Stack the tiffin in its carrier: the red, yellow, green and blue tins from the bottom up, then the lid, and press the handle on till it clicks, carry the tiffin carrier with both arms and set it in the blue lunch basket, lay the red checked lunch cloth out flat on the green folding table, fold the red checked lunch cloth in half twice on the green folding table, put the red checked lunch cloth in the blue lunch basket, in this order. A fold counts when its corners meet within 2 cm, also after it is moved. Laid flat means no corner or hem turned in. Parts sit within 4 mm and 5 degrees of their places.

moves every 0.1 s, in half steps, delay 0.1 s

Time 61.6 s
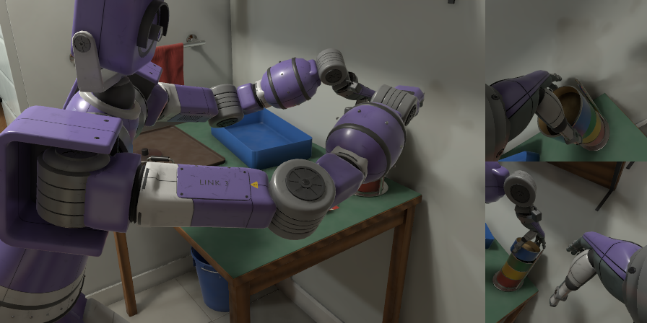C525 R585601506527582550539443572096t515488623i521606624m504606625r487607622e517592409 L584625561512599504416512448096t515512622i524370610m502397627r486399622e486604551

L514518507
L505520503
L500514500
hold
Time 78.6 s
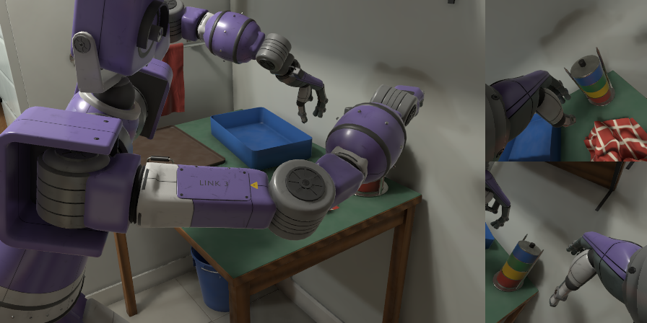C525 R585601506527582550539443572096t515488623i521606624m504606625r487607622e517592409 L538616562507600506423510437034t515478625i524429625m506429625r490460566e444558572

L451516517500490503500e458566519
L457514514501492502500e461540510
L451514514500492500500e456484499
L426518522500486500500
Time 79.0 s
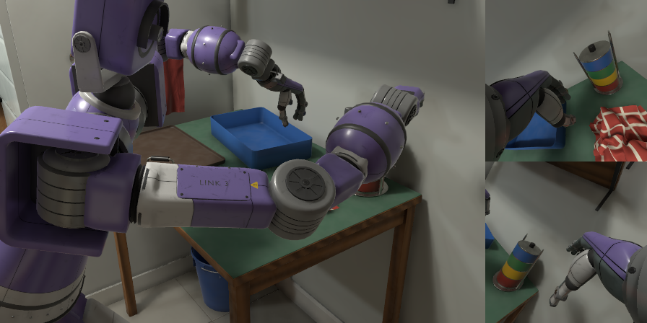C525 R585601506527582550539443572096t515488623i521606624m504606625r487607622e517592409 L528619565507600506427509432034t515478625i524429625m506429625r490460566e436565574

L403524532501482502500
L389530537500480503500
L390530536498480501500
L390530536498478501500
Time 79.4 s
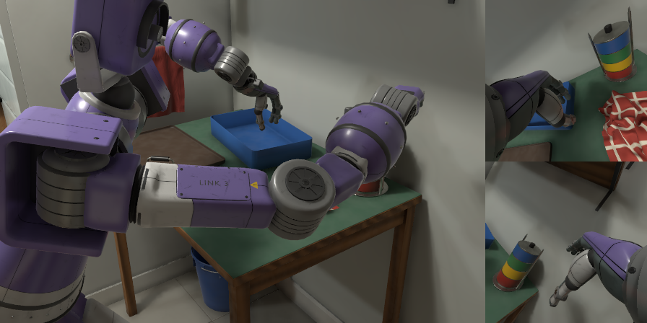C525 R585601506527582550539443572096t515488623i521606624m504606625r487607622e517592409 L509624572506600507436509424034t515478625i524429625m506429625r490460566e421546567

L392530534501478502500
L390530536501480502500
L392530534500480500500
L392530534500480500500
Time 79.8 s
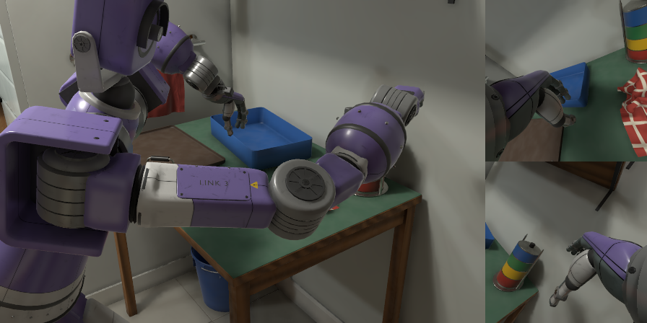C525 R585601506527582550539443572096t515488623i521606624m504606625r487607622e517592409 L486630579505600508448510415034t515478625i524429625m506429625r490460566e408540559

L390530536500480503500
L389530537500480503500
L390530536501480502500
L390530536500478500500
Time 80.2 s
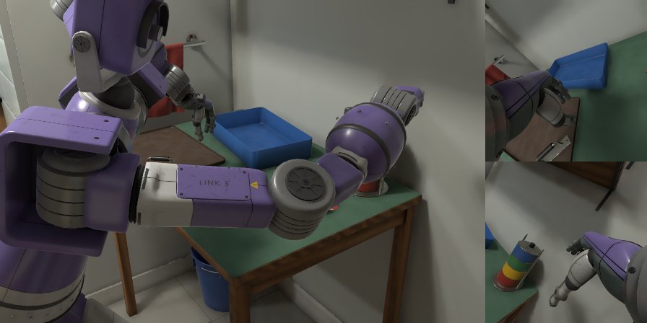C525 R585601506527582550539443572096t515488623i521606624m504606625r487607622e517592409 L464636586504600509461510409034t515478625i524429625m506429625r490460566e397538552

L390530536500478500500
L393528536501480502500
L400526532501482502500
L420520525500486500500
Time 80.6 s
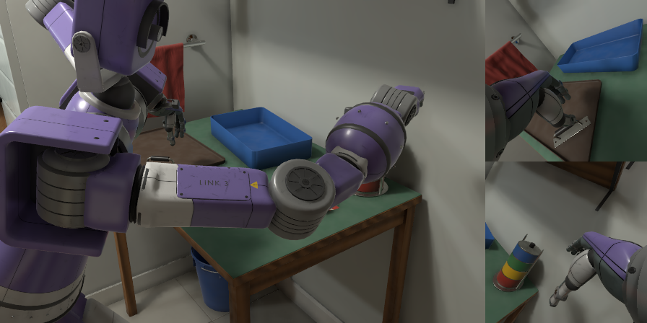C525 R585601506527582550539443572096t515488623i521606624m504606625r487607622e517592409 L441642593503599510474510404034t515478625i524429625m506429625r490460566e386541545

L446514518500490500500
L475506508
hold
L500500500
